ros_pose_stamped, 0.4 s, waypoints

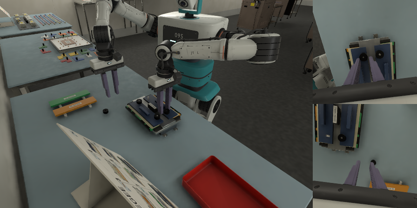R 509 -102 960, -1 0 -100, 98 -22 -1, 32. L 412 124 921, 0 0 -100, 97 -22 0, 29. Base. Camera 915 506 1404, -62 -52 -59, -65 76 0
right_pose: {position: {x: 0.5089, y: -0.1021, z: 0.9596}, orientation: {x: -0.780, y: -0.626, z: 0.001, w: 0.003}}
right_gripper: {position: 0.0317}
left_pose: {position: {x: 0.4124, y: 0.1236, z: 0.9213}, orientation: {x: -0.782, y: -0.624, z: 0.000, w: 0.002}}
left_gripper: {position: 0.0288}
base: {forward: 0.0000, left: 0.0000, turn_left: 0.000}

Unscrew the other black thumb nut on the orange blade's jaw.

right_pose: {position: {x: 0.5095, y: -0.1020, z: 0.9592}, orientation: {x: -0.780, y: -0.625, z: 0.001, w: 0.003}}
left_pose: {position: {x: 0.4134, y: 0.1550, z: 0.9213}, orientation: {x: -0.782, y: -0.623, z: -0.001, w: 0.000}}
base: {forward: 0.0002, left: 0.0000, turn_left: 0.000}
